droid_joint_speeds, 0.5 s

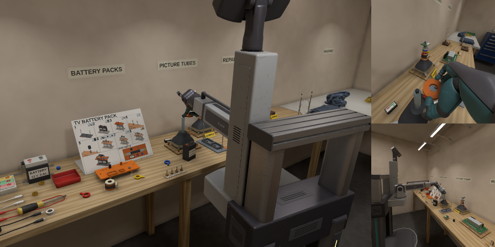R joints -6 96 76 -34 -64 94, 739 -13 1026, 47 15 -87, 31 -95 0, 24, tips 17 17 107, 16 79 106, 7 34 79, -8 30 71, -17 31 63. Torso joints 630. Base. Camera -748 727 1603, 84 -41 -35, -43 -90 2

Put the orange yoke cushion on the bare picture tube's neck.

[-0.06, -0.04, 0.054, -0.03, 0.02, 0.09, 0.90, 0.000, 0.000, 0.000, 0.000, 0.000, 0.000, 0.000, 0.000, 0.000, 0.000, 0.000, 0.000, 0.000, 0.000, 0.000, 0.000, 0.000, 0.000, 0.000]
